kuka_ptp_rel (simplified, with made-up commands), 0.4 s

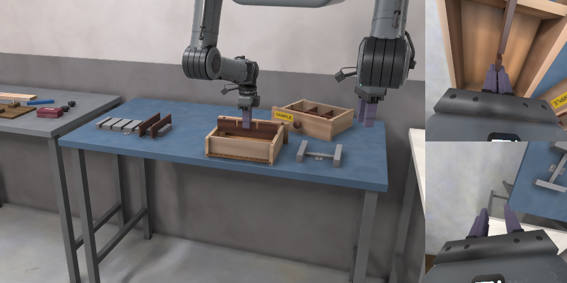R joints -48 8 -7 138 -23 -90 86, 157 -195 236, 1 0 -100, 79 61 1, 36. L joints -25 -3 3 105 9 -78 -89, 279 264 103, 3 0 -100, 97 24 3, 7. Torso joints 767. Base. Camera -1108 -470 654, 78 50 -37, 54 -84 -1

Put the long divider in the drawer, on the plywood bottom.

R: PTP_REL {A1 0.05, A2 -0.06, A3 0.02, A4 0.00, A5 0.01, A6 -0.04, A7 -0.06}
L: PTP_REL {A1 3.27, A2 -0.52, A3 1.24, A4 -9.57, A5 -1.71, A6 5.45, A7 0.32}
L: GRIP(0.3)
